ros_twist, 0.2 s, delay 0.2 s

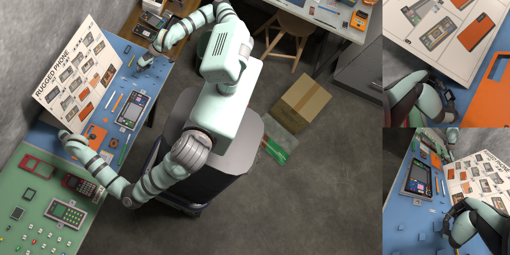R 376 -163 862, 1 0 -100, 64 77 1, 0, tips 13 35 88, 17 43 90, 5 37 52. L 521 269 803, 1 0 -100, -95 32 -1, 15, tips 14 -20 91, 14 -59 92, 5 -36 62. Base. Camera 80 625 2297, -1 -40 -92, -91 -38 17

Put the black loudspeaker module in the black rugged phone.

right_twist: {linear: {x: 0.000, y: 0.000, z: 0.000}, angular: {x: 0.00, y: 0.00, z: 0.00}}
right_gripper: {position: 0.000}
right_thumb: {thumb_x: 0.003, thumb_y: 0.013, thumb_z: -0.004}
right_index: {index_x: 0.000, index_y: -0.012, index_z: -0.003}
right_middle: {middle_x: 0.000, middle_y: -0.004, middle_z: 0.020}
left_twist: {linear: {x: 0.000, y: 0.000, z: 0.000}, angular: {x: 0.00, y: 0.00, z: 0.00}}
left_gripper: {position: 0.007}
left_thumb: {thumb_x: 0.000, thumb_y: 0.000, thumb_z: 0.000}
left_index: {index_x: 0.000, index_y: 0.010, index_z: 0.000}
left_middle: {middle_x: 0.000, middle_y: 0.000, middle_z: 0.000}
cmd_vel: {linear: {x: 0.000, y: 0.000}, angular: {z: 0.00}}
